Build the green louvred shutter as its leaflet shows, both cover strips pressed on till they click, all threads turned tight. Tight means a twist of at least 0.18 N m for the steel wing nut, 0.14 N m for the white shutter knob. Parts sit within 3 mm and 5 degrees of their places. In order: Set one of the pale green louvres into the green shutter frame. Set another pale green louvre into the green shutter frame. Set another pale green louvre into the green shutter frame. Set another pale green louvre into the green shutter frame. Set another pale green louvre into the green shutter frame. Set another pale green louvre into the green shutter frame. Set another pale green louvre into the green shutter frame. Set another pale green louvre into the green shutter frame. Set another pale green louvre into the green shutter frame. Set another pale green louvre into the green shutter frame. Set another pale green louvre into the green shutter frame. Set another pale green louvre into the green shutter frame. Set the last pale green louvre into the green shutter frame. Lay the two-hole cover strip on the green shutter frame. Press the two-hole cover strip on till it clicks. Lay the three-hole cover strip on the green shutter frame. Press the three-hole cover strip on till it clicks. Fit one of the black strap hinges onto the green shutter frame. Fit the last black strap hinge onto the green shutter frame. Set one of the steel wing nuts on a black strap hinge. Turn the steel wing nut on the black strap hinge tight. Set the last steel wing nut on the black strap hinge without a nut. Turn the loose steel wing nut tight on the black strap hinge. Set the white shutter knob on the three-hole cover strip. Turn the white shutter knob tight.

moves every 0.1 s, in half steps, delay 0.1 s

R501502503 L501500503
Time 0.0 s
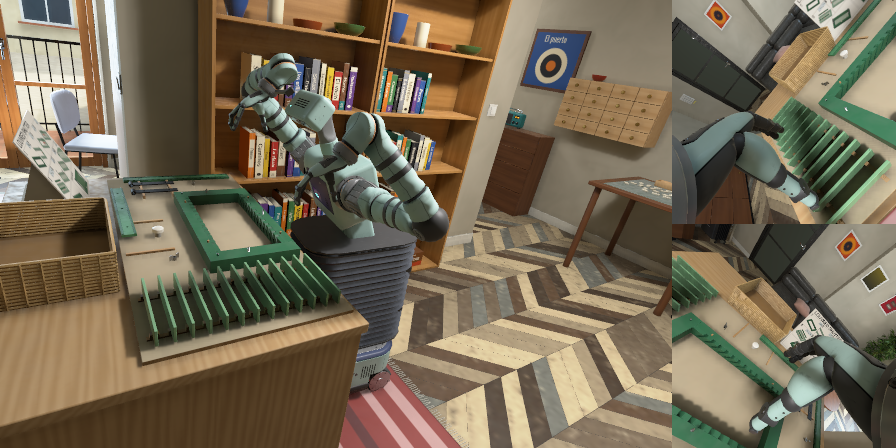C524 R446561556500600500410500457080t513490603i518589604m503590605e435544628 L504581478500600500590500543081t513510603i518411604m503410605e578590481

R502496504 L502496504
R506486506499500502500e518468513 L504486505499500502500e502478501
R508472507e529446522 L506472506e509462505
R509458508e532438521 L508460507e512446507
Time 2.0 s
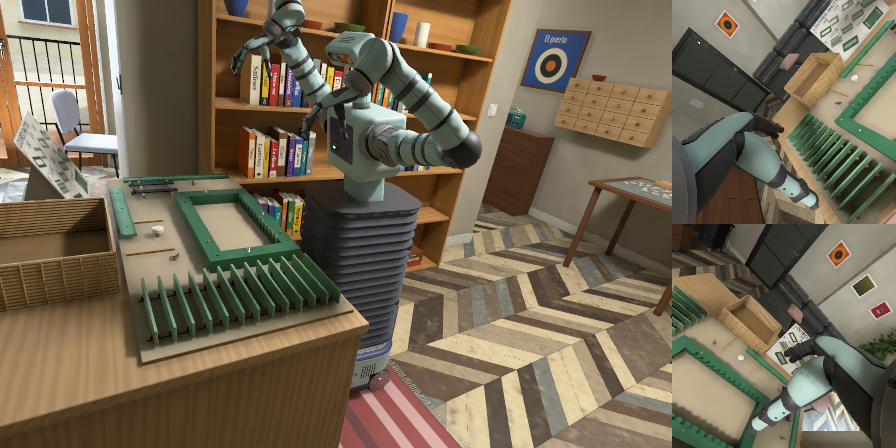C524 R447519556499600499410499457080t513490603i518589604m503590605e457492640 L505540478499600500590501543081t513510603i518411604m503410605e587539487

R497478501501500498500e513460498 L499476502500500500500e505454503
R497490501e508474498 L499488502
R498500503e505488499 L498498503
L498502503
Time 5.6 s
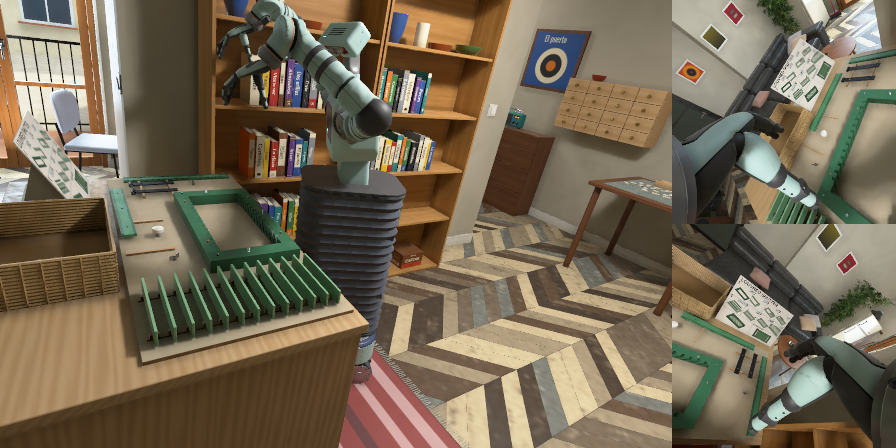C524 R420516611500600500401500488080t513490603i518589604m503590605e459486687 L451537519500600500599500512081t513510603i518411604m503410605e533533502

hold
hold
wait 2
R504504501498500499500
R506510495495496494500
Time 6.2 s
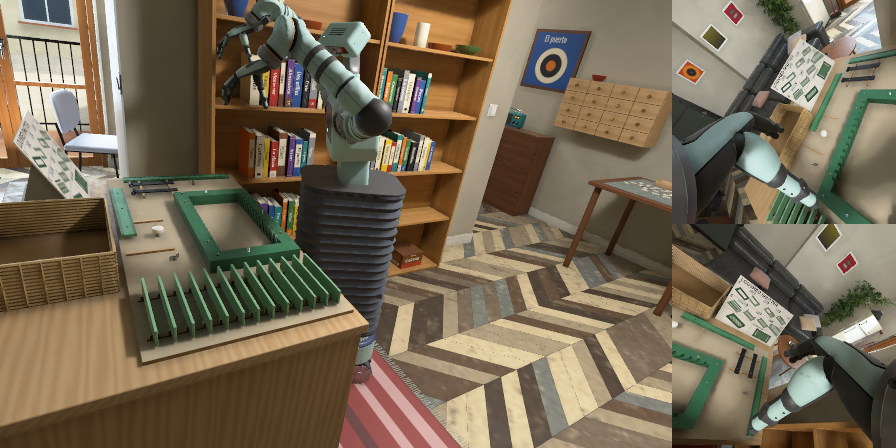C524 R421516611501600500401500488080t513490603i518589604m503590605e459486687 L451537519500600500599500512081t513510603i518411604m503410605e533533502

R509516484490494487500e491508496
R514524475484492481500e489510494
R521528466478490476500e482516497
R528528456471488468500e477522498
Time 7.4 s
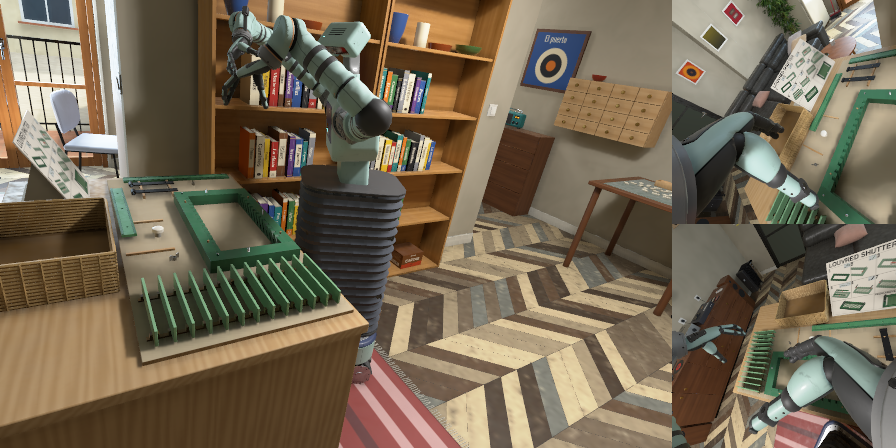C524 R437512576573516433439560448080t513490603i518589604m503590605e441508688 L451537519500600500599500512081t513510603i518411604m503410605e533533502

R424424485433536395500e464574511
R384436505437544388500e467578508
R347466528444548381500e470584510
R320508547450552373500e476582512
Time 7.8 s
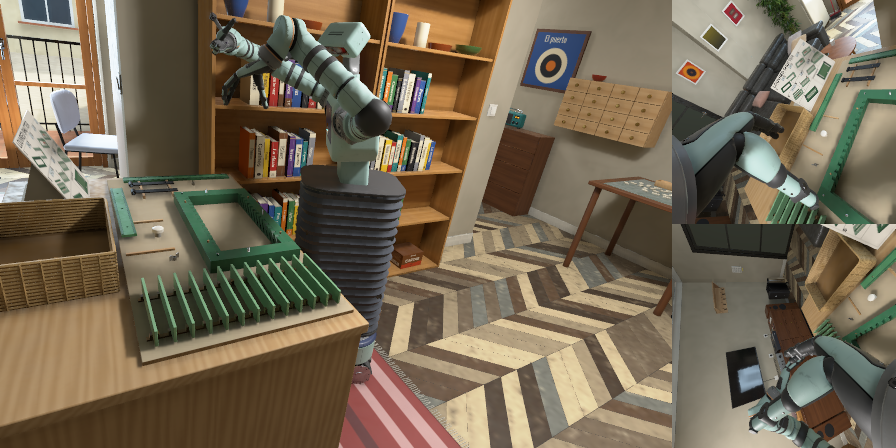C524 R411496576526436428476568431080t513490603i518589604m503590605e433525690 L451537519500600500599500512081t513510603i518411604m503410605e533533502

R311552563458554366500
R327586568461552361500
R370590557460548363500
R423572543460540373500
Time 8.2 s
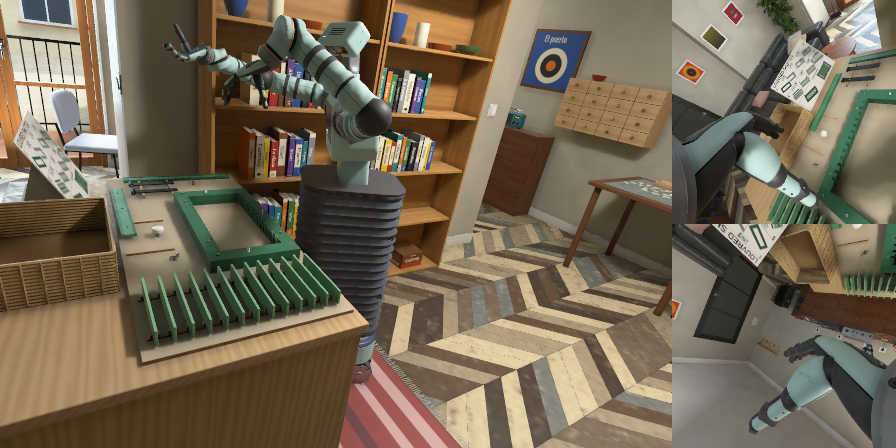C524 R371511589431442458511549414080t513490603i518589604m503590605e430542691 L450537519500600500599500512081t513510603i518411604m503410605e533533502

R466554529461536386500
R488552529461534391500
R499562534462534394500e503524470
R502576544462538397500e503528472
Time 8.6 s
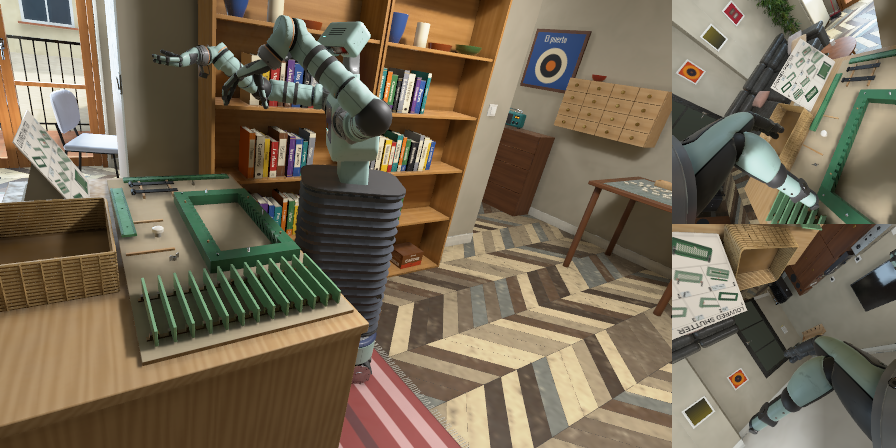C524 R365526597401510488513509401080t513490603i518589604m503590605e430549686 L451537519500600500599500512081t513510603i518411604m503410605e533533502

R504590555463540395500e503530480
R507598560464542398500e504532485
R513598560469542404500e504532491
R519590554475540414500e504530491
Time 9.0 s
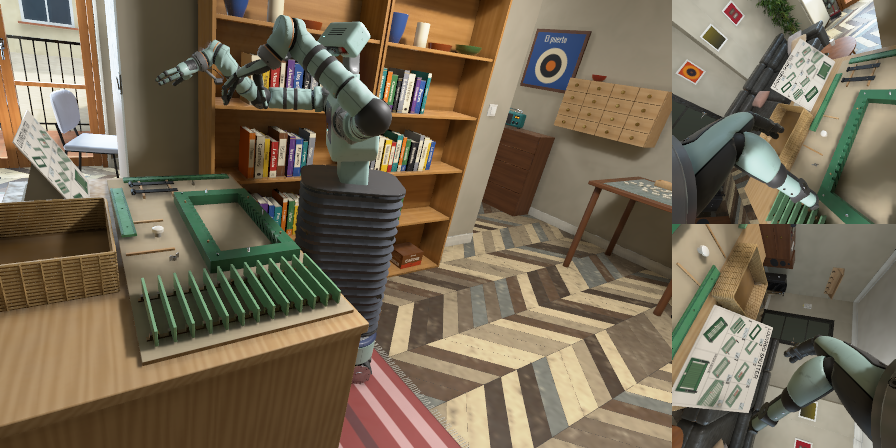C524 R367548609434575503478485404080t513490603i518589604m503590605e431558684 L450537519500600500599500512081t513510603i518411604m503410605e533533502

R520580550479536424500e504526495
R523566542485532436500e505522494
R522552537491528446500e505516494
R520542530492522457500e504512495
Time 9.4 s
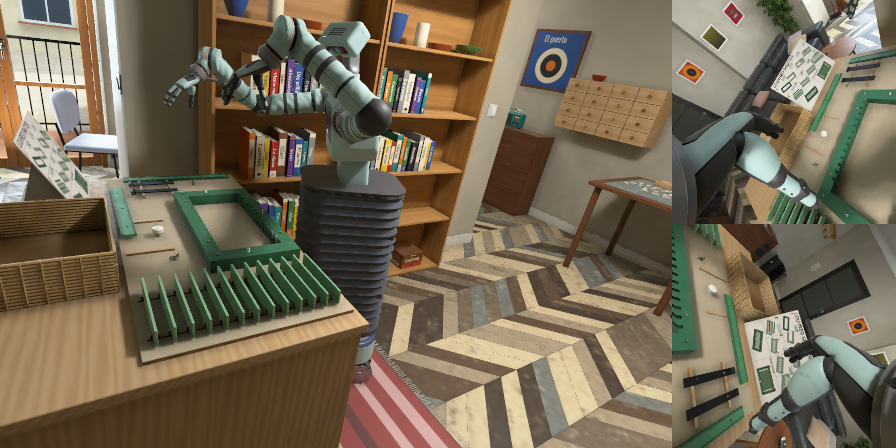C524 R373564619480598502449492414080t513490603i518589604m503590605e432565683 L451537519500600500599500512081t513510603i518411604m503410605e533533502

R516534525495518466500e502510497
R513522520496512475500e501504496
R508514513498506486500
R505506506501504496500
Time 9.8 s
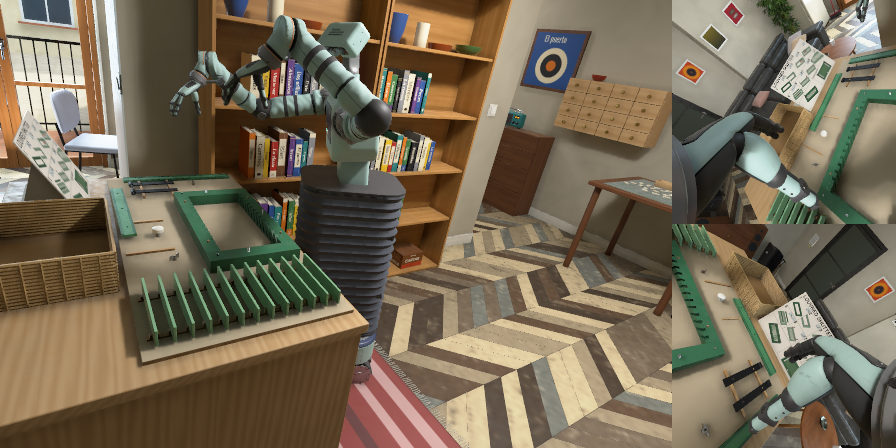C524 R376569622500600500440500420080t513490603i518589604m503590605e433568683 L450537519500600500599500512081t513510603i518411604m503410605e533533502

hold
R503500502500500500500
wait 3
R502502504
R504502505
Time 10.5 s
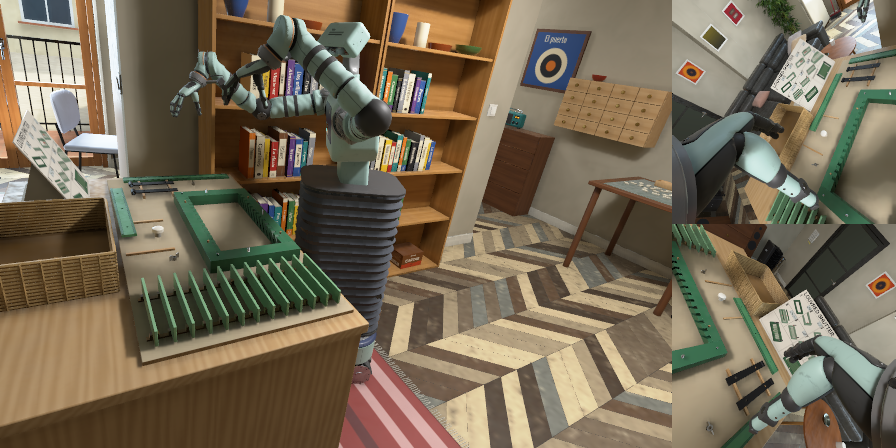C524 R376570622500600500440500420080t513490603i518589604m503590605e433567683 L450537519500600500599500512081t513510603i518411604m503410605e533533502

R504502505
hold
hold
L503502502
L505512494
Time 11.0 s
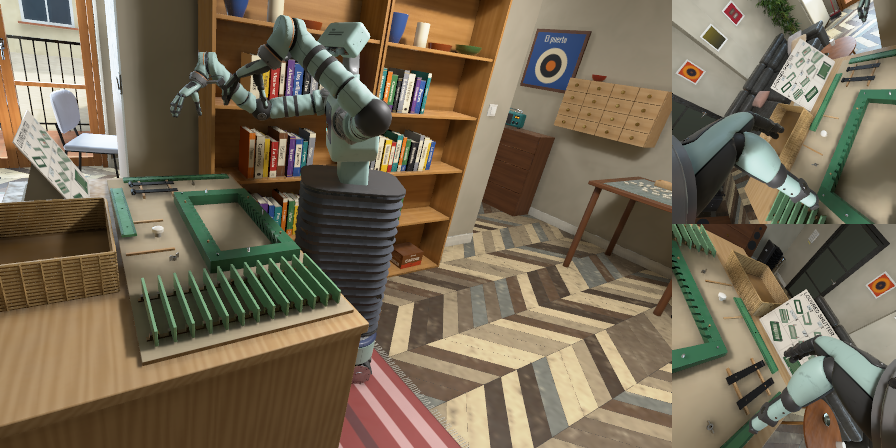C524 R376570623500600500440500420080t513490603i518589604m503590605e433568684 L451537519500600500599500512081t513510603i518411604m503410605e533533502

L509530474504496501500
L519554452508494503500e534542495
L534580431508492503500e554560498
L551602416509486502500e566576505
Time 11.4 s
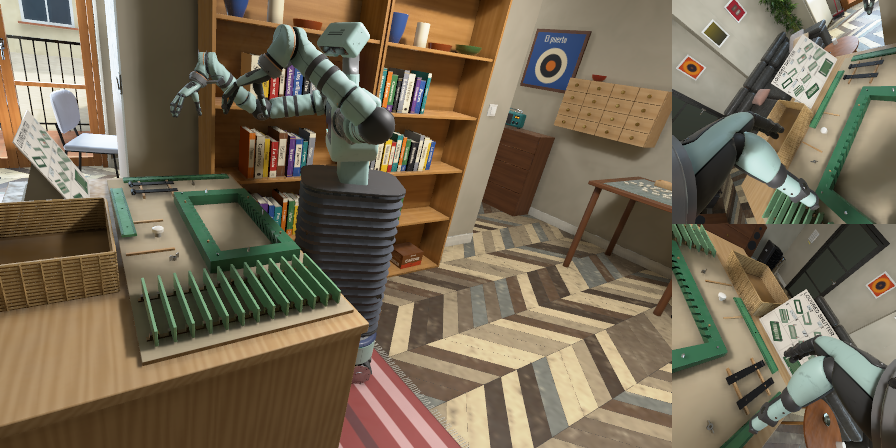C524 R376570623500600500440500420080t513490603i518589604m503590605e433568684 L453546511499600504599501515081t513510603i518411604m503410605e541544501

L569620411508484503500e586584519
L589634414505480504500e600586537
L611636421502476501500e608584556
L626632435497476498500e605570571
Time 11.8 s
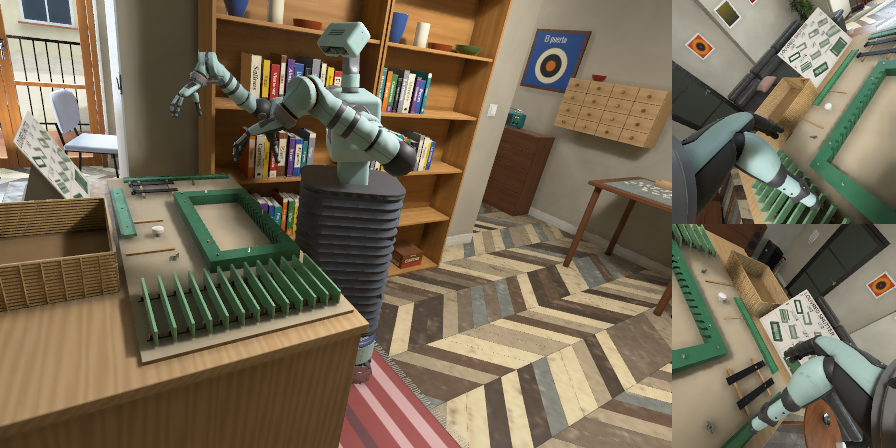C524 R376570623500600500440500420080t513490603i518589604m503590605e433568684 L467570493496599509596502527081t513510603i518411604m503410605e557559505

L634622451494476495500e599554581
L632604467492478494500e588538586
L620584483490480493500e572522581
L600564493490484493500e554508568
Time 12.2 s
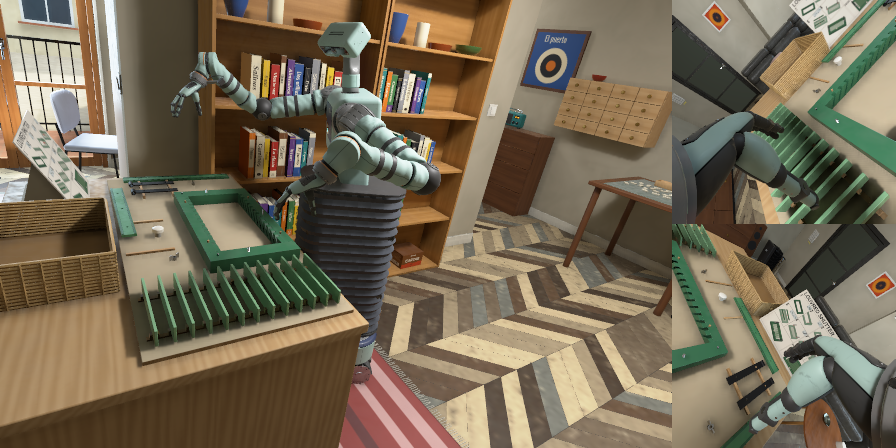C524 R376570623500600500440500420080t513490603i518589604m503590605e433568684 L499599481496600504589501545081t513510603i518411604m503410605e583575529

L572544497495490494500
L540522500496494495500
L514508501
hold
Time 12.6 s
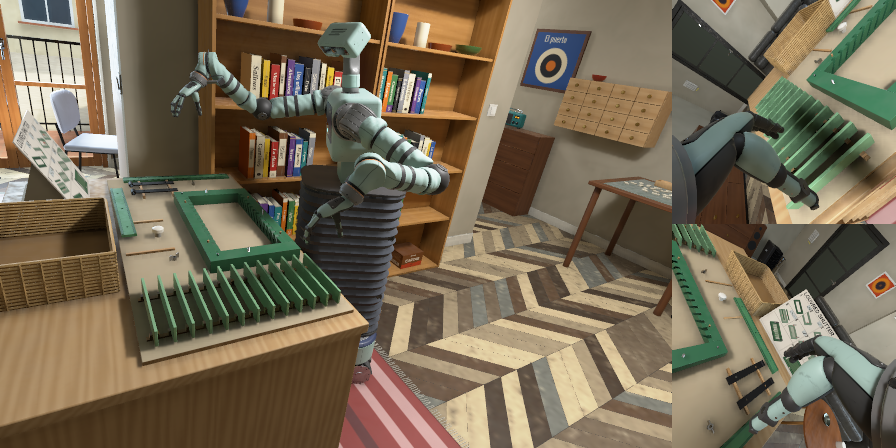C524 R376570623500600500440500420080t513490603i518589604m503590605e433568684 L513607480500600500586500551081t513510603i518411604m503410605e588577537

hold
L502500504
hold
hold
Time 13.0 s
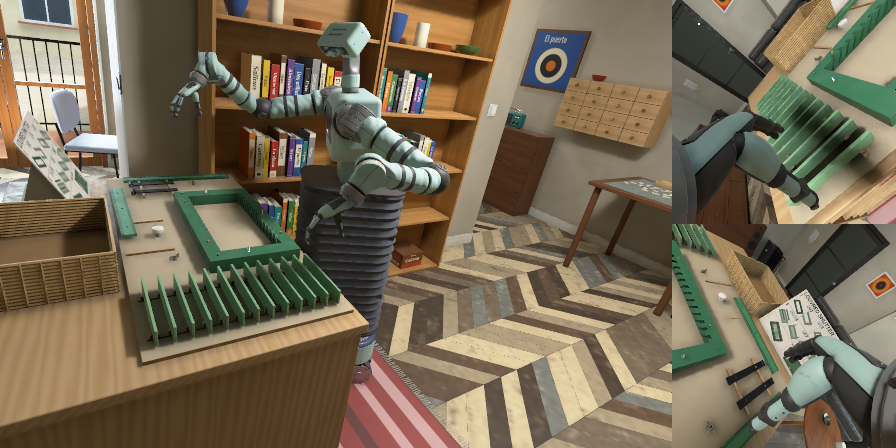C524 R376570623500600500440500420080t513490603i518589604m503590605e433568684 L513607480500600500586500551081t513510603i518411604m503410605e589577537

Li501500500m501500500
Li502500500
Lm502500500
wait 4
L502520504t500497501i500506501m500503500
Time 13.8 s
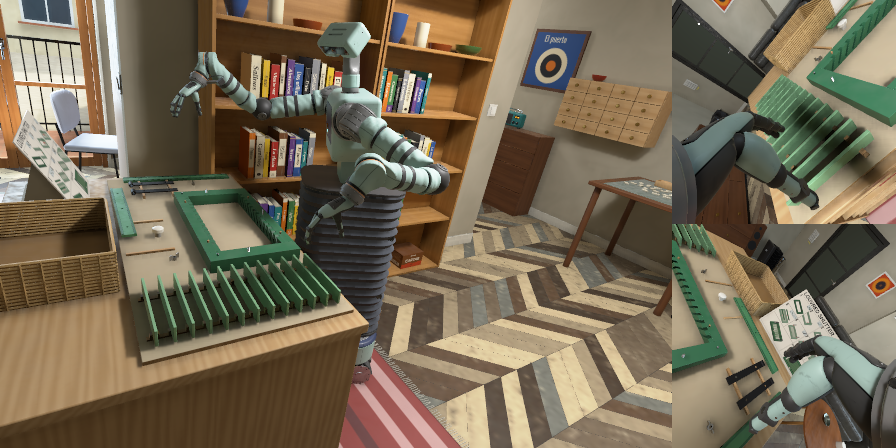C524 R376570623500600500440500420080t513490603i518589604m503590605e433568684 L513607480500600500586500551081t513510603i520411604m506410605e589577537

L502540504t500492501i500512501m500509500
L502554504t500489501i500514501m500512500
L504560505t500488500i500512500m500512500
L502550504502500501500t500489500i500511500m500512500
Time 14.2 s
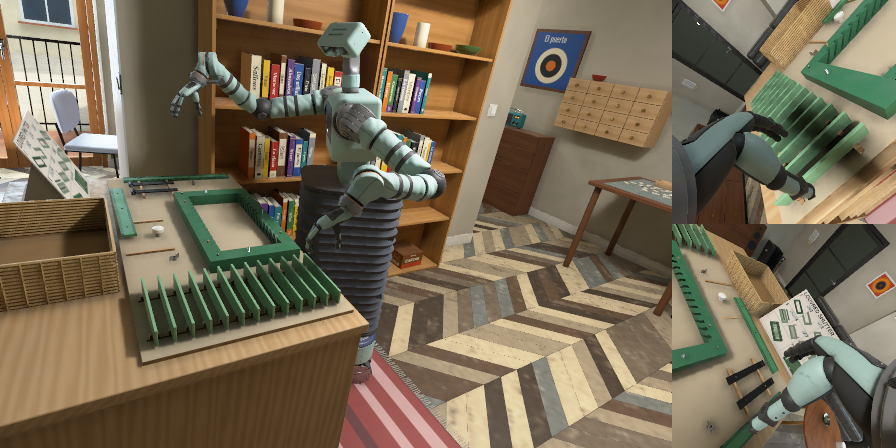C524 R376570623500600500440500420080t513490603i518589604m503590605e433568684 L513618480500600500586500551063t513499605i520426606m506422605e587584540

L502534504t500489500i500511500m500512500
L503518502t500487500i500511500m500512500
Lt500488500i500512500m500512500
Lt500490500i500506500m500511500
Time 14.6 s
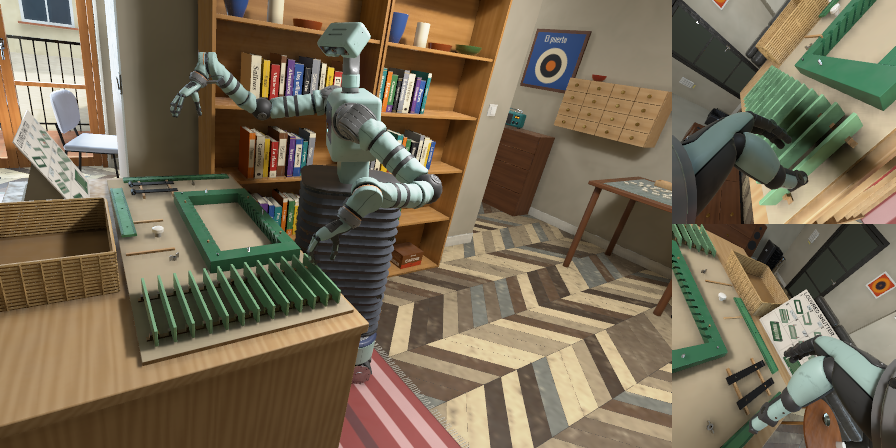C524 R376570623500600500440500420080t513490603i518589604m503590605e433568684 L513623481500600501586500551034t513485605i520440606m505437605e586586541

Lt500492500i500505500m500505500
Lt500497500m500504500
Lm500501500
Lt500495499i500503499m500504499
L502502504t500498500i500500499m500501500
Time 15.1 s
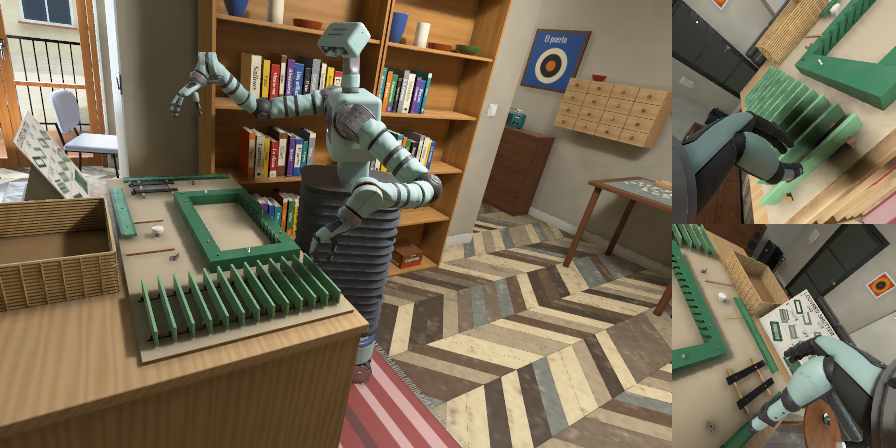C524 R376570623500600500440500420080t513490603i518589604m503590605e433568684 L513623481500600501586500551022t513479605i520445606m505444605e586586541

Li500499500
hold
hold
hold
L503514500497500500500i500501500
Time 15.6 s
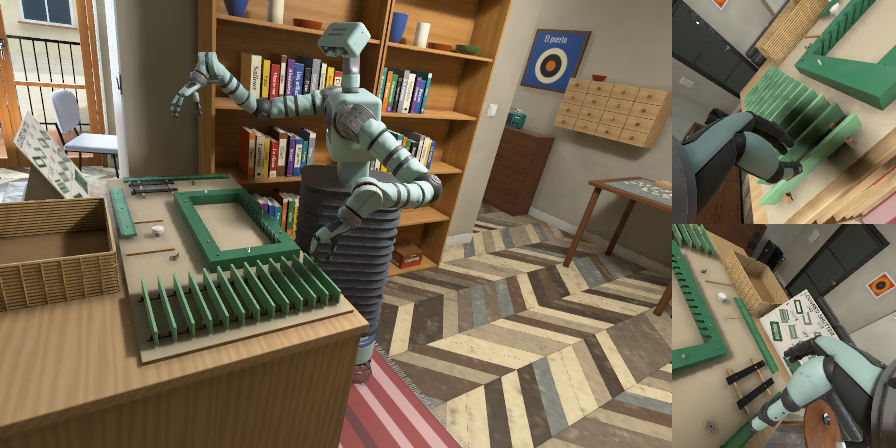C524 R376570623500600500440500420080t513490603i518589604m503590605e433568684 L513623481500600501586500551020t513477605i520444605m505445605e586586541

L504528498
L503534500e490520507
L500534500e488522506
L502528501
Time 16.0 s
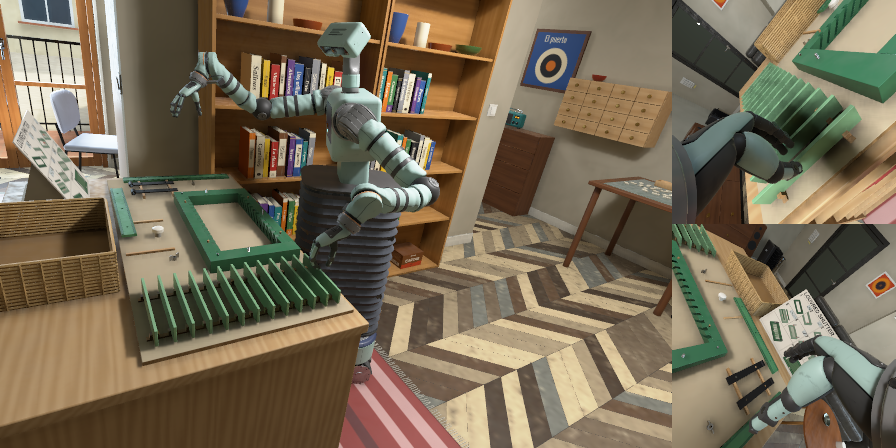C524 R376570623500600500440500420080t513490603i518589604m503590605e433568684 L513629480500600500586500551019t513477605i520445605m505445605e584591543

L502522501
L502514501
hold
hold
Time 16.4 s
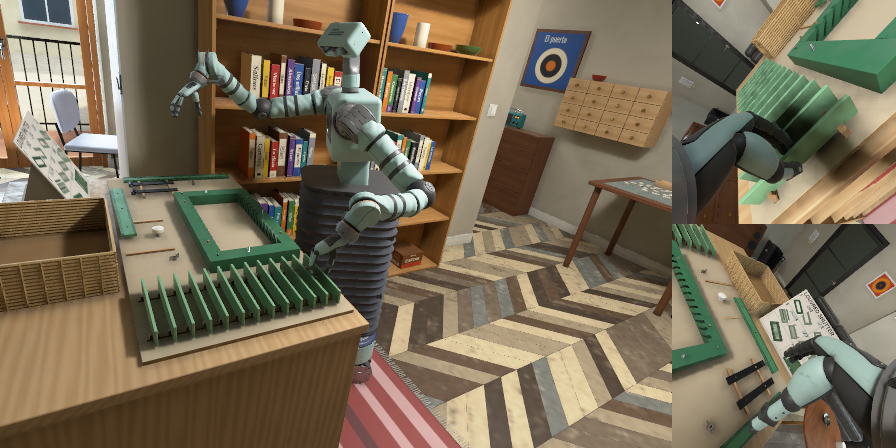C524 R376570623500600500440500420080t513490603i518589604m503590605e433568684 L513633480500600500586500551019t513477605i520445605m505445605e583593544

hold
Lt500494500i500505500m500505500
hold
Lt500494500i500506500m500505500
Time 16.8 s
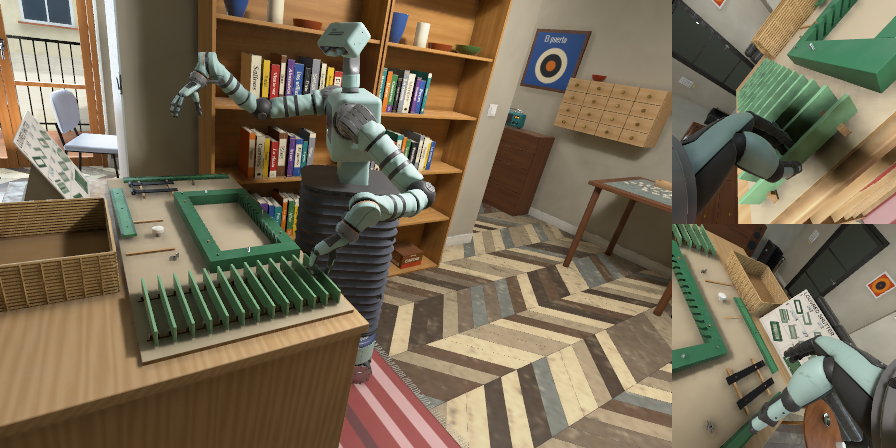C524 R376570623500600500440500420080t513490603i518589604m503590605e433568684 L513633480500600500586500551012t513473605i520449606m506448605e583593544

Lt500494500i500506500m500506500
Lt500495500i500506500m500505500
Lt500495500i500506500m500506500
Lt500497499i500502499m500501499
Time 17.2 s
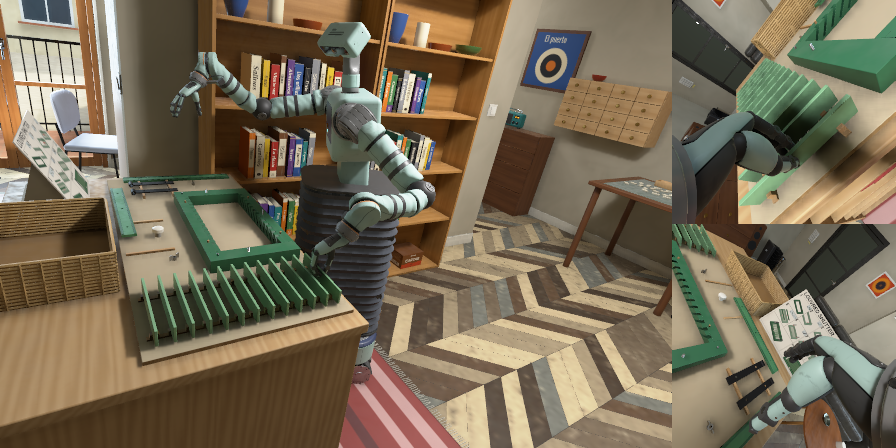C524 R376570623500600500440500420080t513490603i518589604m503590605e433568684 L513633480500600500586500551003t513469605i520454606m506453606e583593544

Lt501492497i499504498m500503498
Lt501487495i498506497m499505497
Lt501485494i498507497m499506497
L502486504
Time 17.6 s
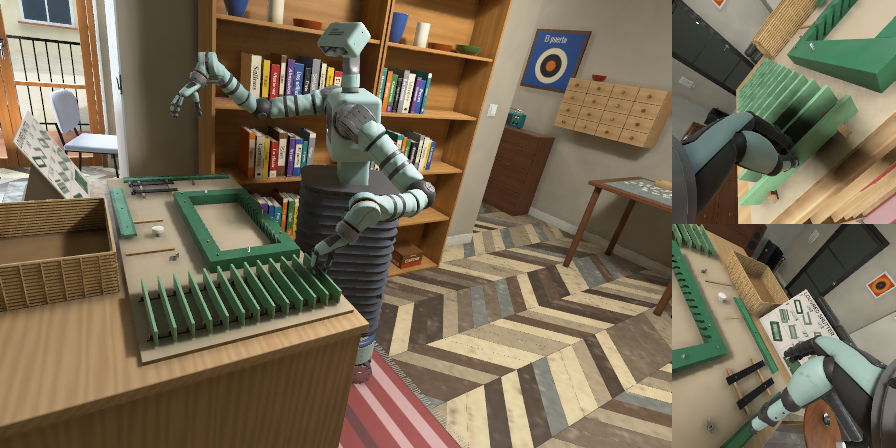C524 R376570623500600500440500420080t513490603i518589604m503590605e433568684 L513633480500600500586500551001t513468604i520454606m505454605e583593544

L503462502i498508497m500507497
L499442502
L492428504500502500500e512454471
L465436506500510500500
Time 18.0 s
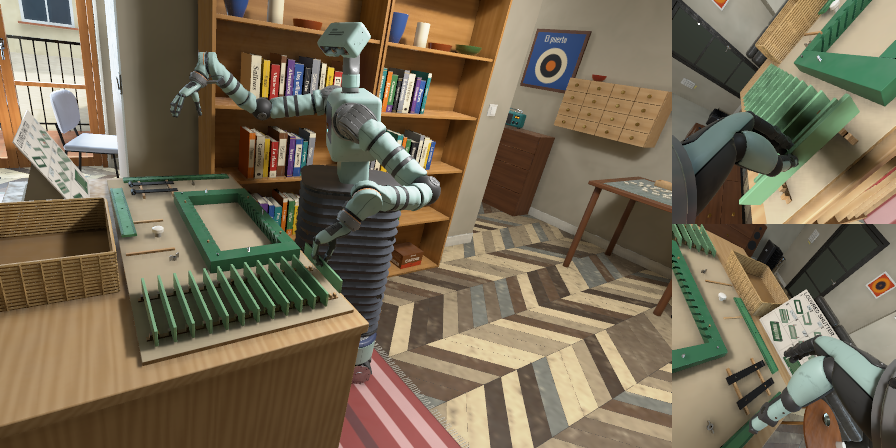C524 R376570623500600500440500420080t513490603i518589604m503590605e433568684 L512620480500600499586500551001t513468604i519454606m506454605e586586540

L423458510500522500500
L392474514500530500500
L380482517500534500500e429490417
L381488526500534497500
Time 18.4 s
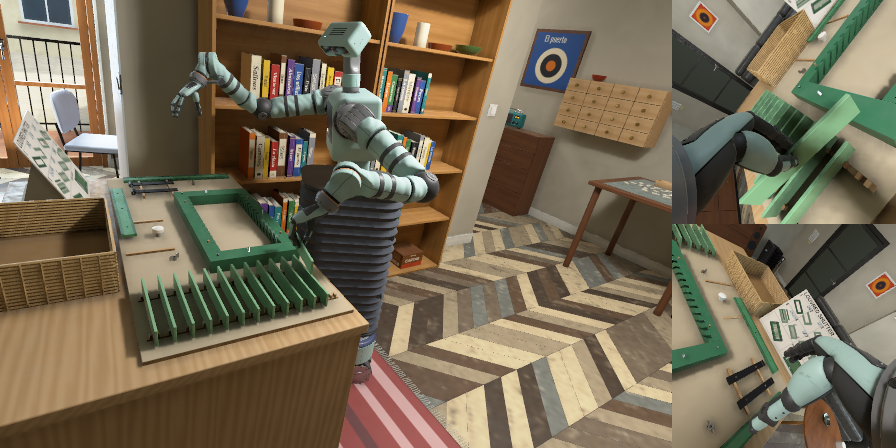C524 R376570623500600500440500420080t513490603i518589604m503590605e433568684 L490613483501600500595500532001t513468604i519454606m506454605e576582524

L386490542498536496500
L394492561498536493500
L405496577496536489500e418472443
L415502591494534488500e416474452
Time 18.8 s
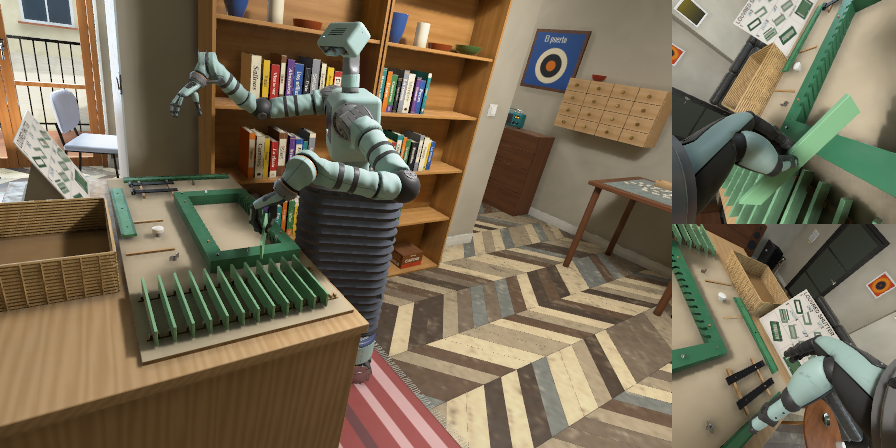C524 R376570623500600500440500420080t513490603i518589604m503590605e433568684 L467612495507600496600493505001t513468604i519454606m506454605e558576510

L425506604494534485500
L433508610492532484500
L436510612492532484500e390460467
L439510612493532482500e376478479
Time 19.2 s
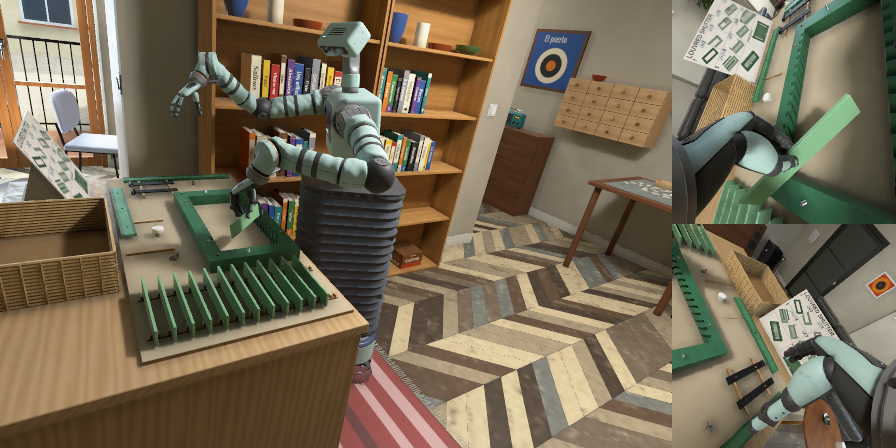C524 R376570623500600500440500420080t513490603i518589604m503590605e433568684 L451614518519597487596479481001t513468604i519454606m506454606e536568501

L440508610493532482500e365504497
L437508611493532482500e363530513
L436508612492532484500e356540532
L437508615492532484500e356540549
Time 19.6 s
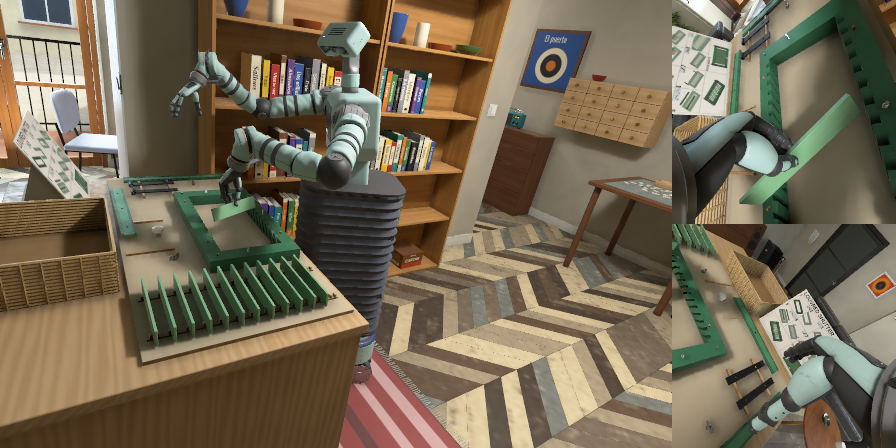C524 R376570623500600500440500420080t513490603i518589604m503590605e433568684 L437616542528592474585463461001t513468604i519454606m506454606e506573504

L438508616493532482500t502487495i499508497m498508496e360530563
L439508614493532482500e368518576
L439508612492532484500e377510588
L439510612492532484500e386504599
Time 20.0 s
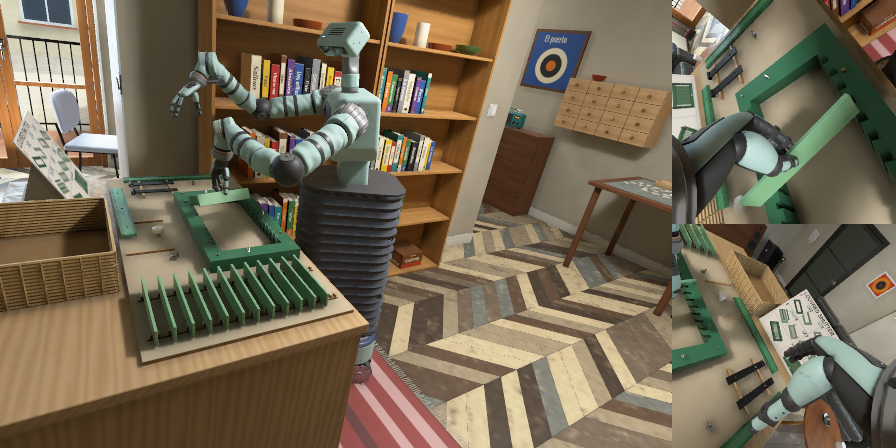C524 R376570623500600500440500420080t513490603i518589604m503590605e433568684 L423617566534586461566449445001t513468604i520454606m505454605e476578521

L441510613492530484500e396498612
L444510608492530484500e413494617
L449514599494528485500
L462522574496520489500
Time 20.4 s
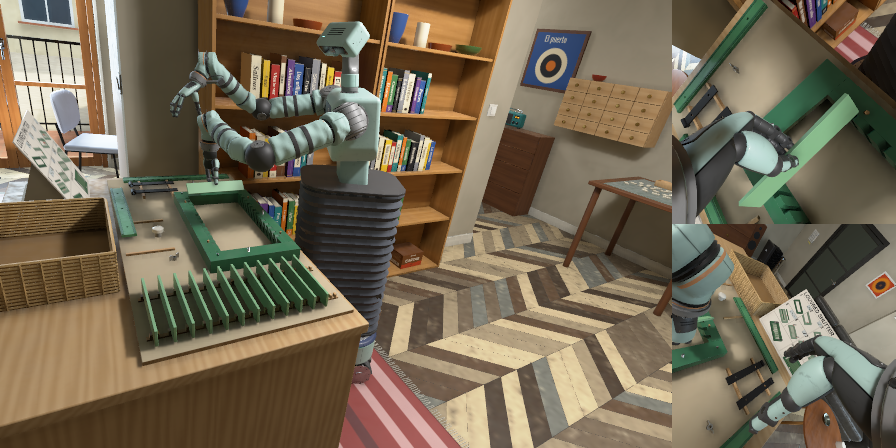C524 R376570623500600500440500420080t513490603i518589604m503590605e433568684 L410619589535578447544437436001t513468604i520454606m504454605e456577546

L481530538498512496500
L495528514
L502516501
hold
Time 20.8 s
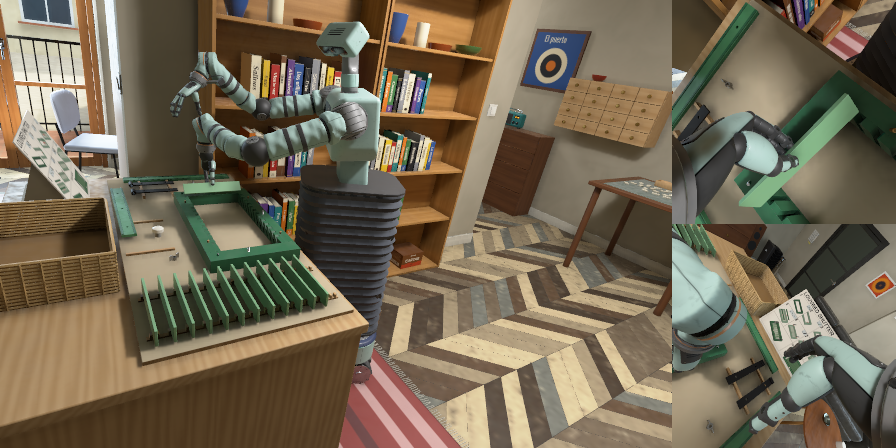C524 R376570623500600500440500420080t513490603i518589604m503590605e433568684 L407624594534576444539435435001t513468604i520454606m504454605e454579554

hold
hold
L503502500502504504500
L506504499504506508500
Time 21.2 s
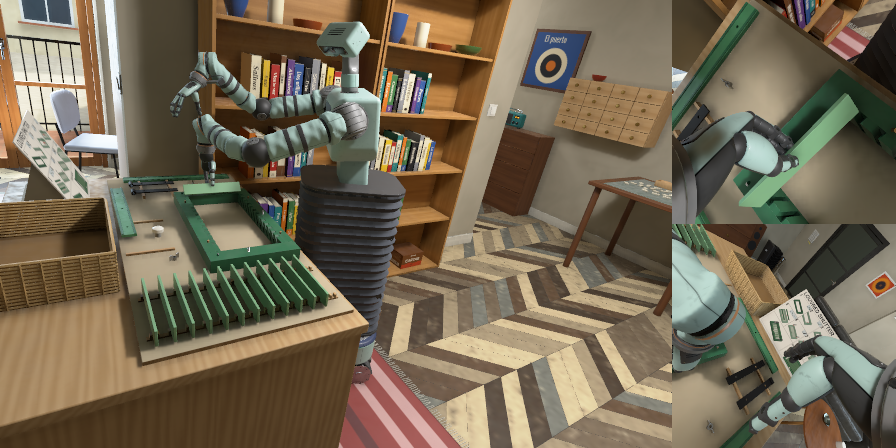C524 R376570623500600500440500420080t513490603i518589604m503590605e433568684 L407624594532577445540436434001t513468604i520454606m504454605e454580553

L508504499506506509500
L508504499505506506500
L507506498502504504500
L505510496
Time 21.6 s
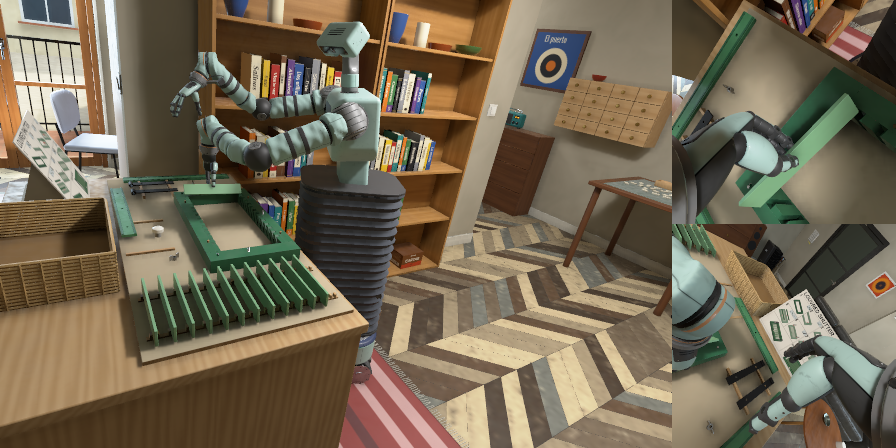C524 R376570623500600500440500420080t513490603i518589604m503590605e433568684 L408625594525580446540441430001t513468604i520454606m504454605e457582550

L504510495
L505508496
L507504498
L507504500
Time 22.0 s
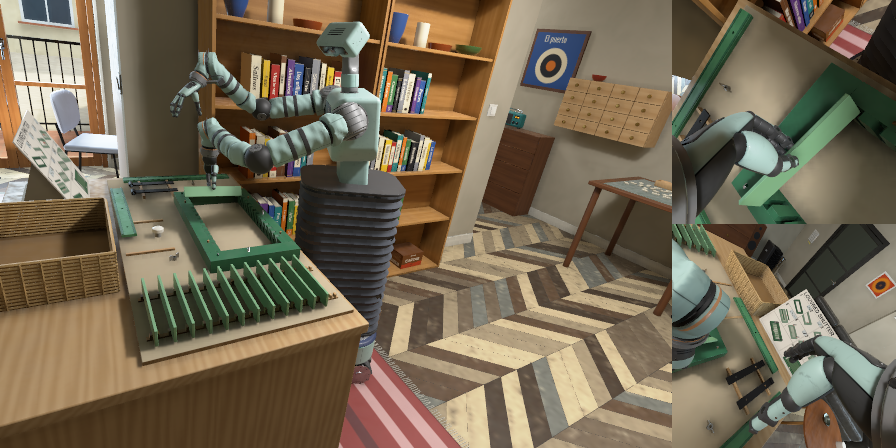C524 R376570623500600500440500420080t513490603i518589604m503590605e433568684 L409627593525580446540440430001t513468604i520454606m504454605e458583549

L506504499501498498500
L504506498504496495500
L502508494504494495500
L500508493504494495500
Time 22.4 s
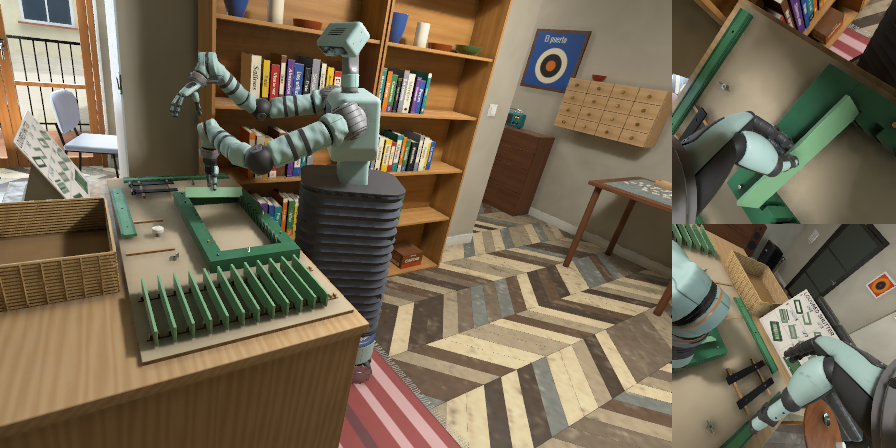C524 R376570623500600500440500420080t513490603i518589604m503590605e433568684 L409628592529581448541441430001t513468604i520454606m504454605e458583549

hold
hold
hold
L504502498512500507500
